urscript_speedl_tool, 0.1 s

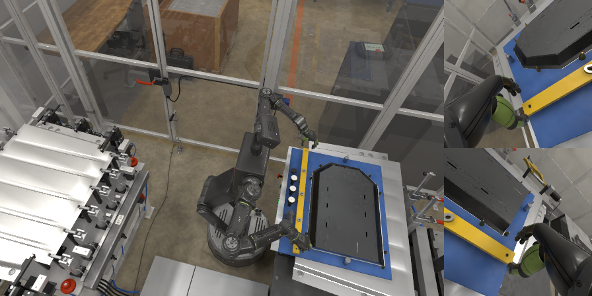R 458 1594 617, -2 100 0, 97 2 -23, 53, tips 15 13 125, 23 80 125, 6 82 125, -10 40 66, -21 39 60. L 628 1594 1308, 0 100 0, -97 0 23, 53, tips 15 -14 124, 23 -81 125, 6 -82 125, -10 -40 66, -21 -39 60. Base. Camera 1865, 2 78 62, 100 -3 0

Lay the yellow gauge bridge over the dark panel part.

speedl(in_tool([-0.002, 0.005, 0.093, 0.00, 0.00, 0.00]), a=5) # right
rq_move(139) # right
set_thumb([-0.004, -0.038, 0.009]) # right
set_index([0.000, 0.000, 0.000]) # right
set_middle([0.000, 0.000, 0.000]) # right
set_ring([-0.010, -0.005, 0.010]) # right
set_little([0.000, 0.000, 0.000]) # right
speedl(in_tool([-0.002, 0.003, 0.090, 0.00, 0.00, 0.00]), a=5) # left
rq_move(139) # left
set_thumb([-0.004, 0.041, 0.005]) # left
set_index([0.000, 0.000, 0.000]) # left
set_middle([0.000, 0.000, 0.000]) # left
set_ring([-0.010, 0.000, 0.010]) # left
set_little([0.009, 0.000, 0.010]) # left
set_base([0.000, 0.000, 0.00])
